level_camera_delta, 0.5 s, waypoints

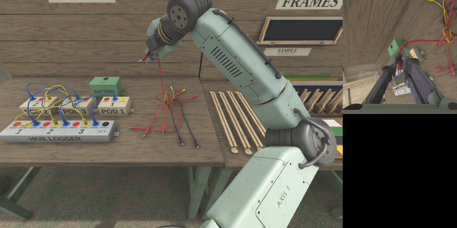R -73 177 530, -44 59 67, 49 79 -37, 11. Base. Head 0 40. Camera 501, 0 64 77, 100 0 0

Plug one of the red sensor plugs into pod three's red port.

R520376495564490488489 B500500500
